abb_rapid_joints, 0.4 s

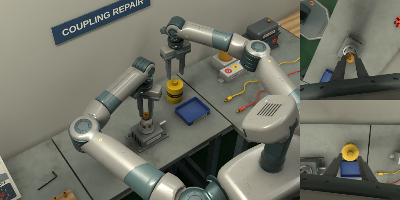R joints 95 12 -88 53 -88 96 -139, 774 -105 160, 0 0 -100, 0 -100 0, 54. L joints 93 28 -85 95 93 -96 -157, 629 118 148, 0 0 -100, 70 71 0, 29. Torso joints 682. Base. Camera -372 579 1394, 62 -30 -72, -46 -89 -3
T_ROB_R: MoveAbsJ [95.4,12.5,-88.1,53.4,-87.9,95.5,-138.8], vmax, fine, tool0;
T_ROB_R: g_MoveTo 53.7;
T_ROB_L: MoveAbsJ [93.4,28.2,-85.2,95.0,93.3,-96.0,-157.5], vmax, fine, tool0;
T_ROB_L: g_MoveTo 28.8;
Set_torso [681.8];
Set_base [0.0,0.0,0.0];

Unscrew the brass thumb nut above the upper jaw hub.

T_ROB_R: MoveAbsJ [95.5,12.5,-88.0,53.4,-87.9,95.6,-138.7], vmax, fine, tool0;
T_ROB_L: MoveAbsJ [94.2,28.3,-86.3,95.1,94.0,-95.2,-135.2], vmax, fine, tool0;
T_ROB_L: g_MoveTo 0.0;
Set_torso [680.2];
Set_base [0.1,0.0,0.0];
